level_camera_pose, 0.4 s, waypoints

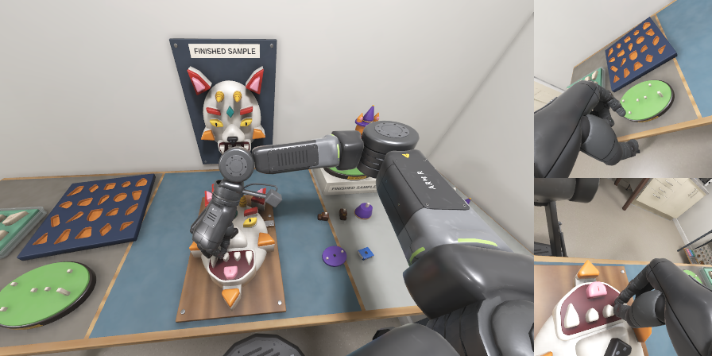R -101 441 214, 0 100 0, -55 0 -84, 0, tips 14 41 124, 17 52 126, 6 43 67, -10 41 60, -21 40 54. L -483 323 16, 0 100 0, 35 0 -94, 24, tips 15 -20 124, 15 -74 125, 6 -44 74, -10 -40 66, -21 -39 59. Base. Camera 547, 1 68 74, 100 -2 0
R475610304500600500445500416000t500500500i500500500m500500500r500500500l500500500 L379581254500600500535500406024t500500500i500500500m500500500r500500500l500500500 B500500500

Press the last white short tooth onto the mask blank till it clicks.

R475615303t502503498i501496499m500500501r500500501l500500501 Lm500500501r500500499l501500500
